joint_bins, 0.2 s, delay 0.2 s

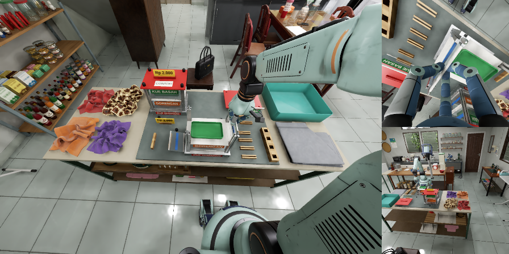R joints -6 5 114 -2 53 -83, 388 34 1043, 0 -2 -100, 0 100 -2, 0, tips 0 -10 146, 6 4 145, -5 4 146. Torso joints 270. Base. Camera 43 213 1507, 55 3 -84, 5 -100 0

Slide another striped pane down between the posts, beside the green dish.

128 128 128 128 128 128 32 128 128 128 128 128 128 128 128 128 128 128 128 128
